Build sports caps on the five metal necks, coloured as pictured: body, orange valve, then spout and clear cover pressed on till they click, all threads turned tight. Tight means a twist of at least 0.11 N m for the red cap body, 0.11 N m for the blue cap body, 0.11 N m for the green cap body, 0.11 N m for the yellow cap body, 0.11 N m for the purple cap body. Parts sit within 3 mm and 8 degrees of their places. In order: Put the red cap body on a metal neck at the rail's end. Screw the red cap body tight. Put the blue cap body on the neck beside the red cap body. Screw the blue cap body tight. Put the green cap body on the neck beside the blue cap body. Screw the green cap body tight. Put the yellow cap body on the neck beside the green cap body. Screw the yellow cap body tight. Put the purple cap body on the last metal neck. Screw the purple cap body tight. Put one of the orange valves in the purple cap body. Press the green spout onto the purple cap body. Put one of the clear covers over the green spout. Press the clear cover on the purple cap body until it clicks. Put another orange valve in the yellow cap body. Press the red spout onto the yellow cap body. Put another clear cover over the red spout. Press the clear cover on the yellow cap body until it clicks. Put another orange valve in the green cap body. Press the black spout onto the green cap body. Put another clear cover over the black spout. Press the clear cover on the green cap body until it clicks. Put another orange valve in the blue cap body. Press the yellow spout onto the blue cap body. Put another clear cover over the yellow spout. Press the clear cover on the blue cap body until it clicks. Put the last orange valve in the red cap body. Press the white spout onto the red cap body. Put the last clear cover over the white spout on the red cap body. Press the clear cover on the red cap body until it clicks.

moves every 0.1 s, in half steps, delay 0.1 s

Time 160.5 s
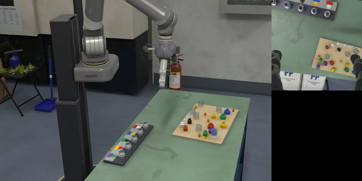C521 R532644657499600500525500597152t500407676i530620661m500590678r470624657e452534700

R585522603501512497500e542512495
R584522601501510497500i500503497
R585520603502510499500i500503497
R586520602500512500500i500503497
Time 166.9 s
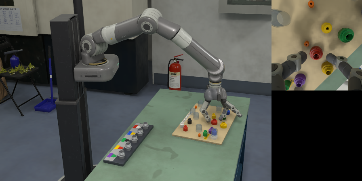C521 R596712683503600500599497514042t500466676i530623659m500532678r470624657e514584691

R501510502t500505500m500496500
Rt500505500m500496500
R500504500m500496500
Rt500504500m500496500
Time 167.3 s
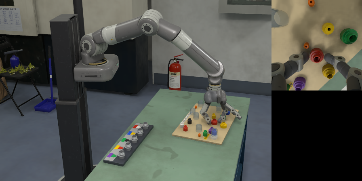C521 R596714683503600500599497514032t500471676i530622660m500527678r470624657e515586691

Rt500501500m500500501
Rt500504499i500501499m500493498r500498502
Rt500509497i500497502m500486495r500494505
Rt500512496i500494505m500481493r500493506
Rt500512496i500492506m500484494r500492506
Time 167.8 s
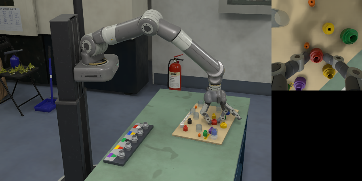C521 R595714683503600500599497513027t500473675i530618663m500524677r470621660e515586691

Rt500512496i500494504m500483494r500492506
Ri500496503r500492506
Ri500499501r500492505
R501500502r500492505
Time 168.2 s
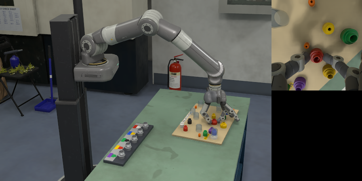C521 R595714682503600500599497513026t500474675i530607671m500523677r470612667e515586691

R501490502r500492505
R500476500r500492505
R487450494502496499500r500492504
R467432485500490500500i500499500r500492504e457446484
